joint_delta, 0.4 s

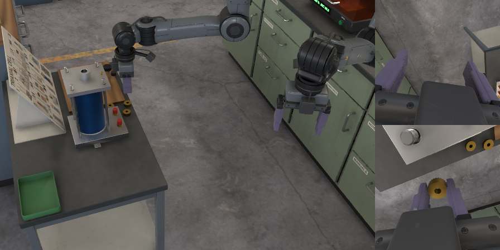R joints -2 -8 85 94 -18 -86 7, 80 -585 229, 0 0 -100, -97 -26 0, 31. L joints 24 -12 -38 88 13 -115 28, 461 -55 455, 0 0 -100, 0 -100 0, 94. Torso joints 708. Base. Camera 1310 -266 1191, -74 -6 -67, -11 99 4

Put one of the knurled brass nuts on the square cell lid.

R545601605500441394373491 B500500500
